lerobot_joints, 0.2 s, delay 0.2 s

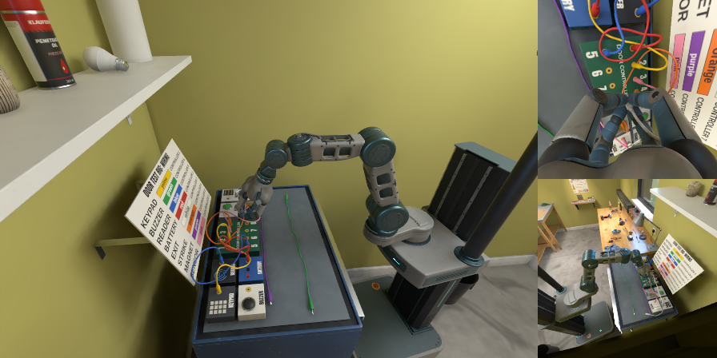R joints -7 20 14 87 2 54 46, 704 -106 1092, 40 -12 -91, 41 -86 30, 4, tips 0 -11 156, 13 0 156, 0 12 157, -10 0 156. Torso joints 594. Base. Camera 771 561 1676, -19 -81 -55, -97 23 -1
{"j1.pos": -6.8, "j2.pos": 20.4, "j3.pos": 14.0, "j4.pos": 87.5, "j5.pos": 2.2, "j6.pos": 53.8, "j7.pos": 46.0, "grip.pos": 3, "thumb_x.pos": 0.0, "thumb_y.pos": -11.5, "thumb_z.pos": 156.3, "index_x.pos": 13.4, "index_y.pos": 0.0, "index_z.pos": 156.4, "middle_x.pos": 0.0, "middle_y.pos": 11.7, "middle_z.pos": 157.1, "ring_x.pos": -10.5, "ring_y.pos": 0.0, "ring_z.pos": 156.2, "t1.pos": 593.7, "forward.pos": 0.0, "left.pos": 0.0, "turn_left.pos": 0.0}

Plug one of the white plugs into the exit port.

{"j1.pos": -0.2, "j2.pos": 20.8, "j3.pos": 16.2, "j4.pos": 81.7, "j5.pos": -5.3, "j6.pos": 53.2, "j7.pos": 43.1, "grip.pos": 0, "thumb_x.pos": 0.0, "thumb_y.pos": 16.1, "thumb_z.pos": 137.6, "index_x.pos": -25.5, "index_y.pos": 0.0, "index_z.pos": 124.5, "middle_x.pos": 0.0, "middle_y.pos": -29.0, "middle_z.pos": 122.3, "ring_x.pos": 27.0, "ring_y.pos": 0.0, "ring_z.pos": 124.5, "t1.pos": 593.6, "forward.pos": 0.0, "left.pos": 0.0, "turn_left.pos": 0.0}
